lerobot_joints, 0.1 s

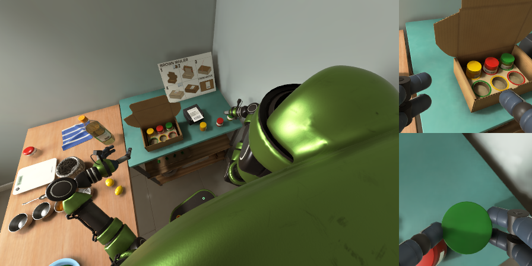R joints 58 2 103 52 -88 71, 434 -563 897, 43 -28 -86, -68 -73 -10, 39, tips 0 -28 145, 12 29 147, -12 28 146. L joints 13 -4 123 72 -105 46, 514 119 1053, 68 -53 -50, -61 -79 0, 66, tips 0 42 145, 12 -41 146, -12 -41 146. Torso joints 665. Base. Camera 87 -40 1654, 41 -29 -87, -58 -81 0
{"right_j1.pos": 57.7, "right_j2.pos": 2.0, "right_j3.pos": 102.6, "right_j4.pos": 51.5, "right_j5.pos": -87.8, "right_j6.pos": 71.5, "right_grip.pos": 31, "right_thumb_x.pos": 0.0, "right_thumb_y.pos": -27.9, "right_thumb_z.pos": 144.6, "right_index_x.pos": 11.5, "right_index_y.pos": 28.7, "right_index_z.pos": 146.7, "right_middle_x.pos": -11.5, "right_middle_y.pos": 27.8, "right_middle_z.pos": 146.1, "left_j1.pos": 12.7, "left_j2.pos": -3.6, "left_j3.pos": 122.9, "left_j4.pos": 71.9, "left_j5.pos": -104.6, "left_j6.pos": 46.1, "left_grip.pos": 52, "left_thumb_x.pos": 0.0, "left_thumb_y.pos": 42.0, "left_thumb_z.pos": 145.4, "left_index_x.pos": 11.5, "left_index_y.pos": -40.7, "left_index_z.pos": 146.4, "left_middle_x.pos": -11.5, "left_middle_y.pos": -40.6, "left_middle_z.pos": 146.4, "t1.pos": 665.3, "forward.pos": 0.0, "left.pos": 0.0, "turn_left.pos": 0.0}

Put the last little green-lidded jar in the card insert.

{"right_j1.pos": 52.8, "right_j2.pos": 0.0, "right_j3.pos": 109.7, "right_j4.pos": 52.0, "right_j5.pos": -92.0, "right_j6.pos": 75.0, "right_grip.pos": 19, "right_thumb_x.pos": 0.0, "right_thumb_y.pos": -16.4, "right_thumb_z.pos": 141.6, "right_index_x.pos": 11.5, "right_index_y.pos": 17.9, "right_index_z.pos": 144.4, "right_middle_x.pos": -11.5, "right_middle_y.pos": 18.7, "right_middle_z.pos": 144.0, "left_j1.pos": 12.8, "left_j2.pos": -3.6, "left_j3.pos": 122.9, "left_j4.pos": 71.9, "left_j5.pos": -104.7, "left_j6.pos": 46.1, "left_grip.pos": 52, "left_thumb_x.pos": 0.0, "left_thumb_y.pos": 41.4, "left_thumb_z.pos": 144.8, "left_index_x.pos": 11.5, "left_index_y.pos": -40.5, "left_index_z.pos": 146.3, "left_middle_x.pos": -11.5, "left_middle_y.pos": -40.6, "left_middle_z.pos": 146.4, "t1.pos": 665.3, "forward.pos": 0.0, "left.pos": 0.0, "turn_left.pos": 0.0}
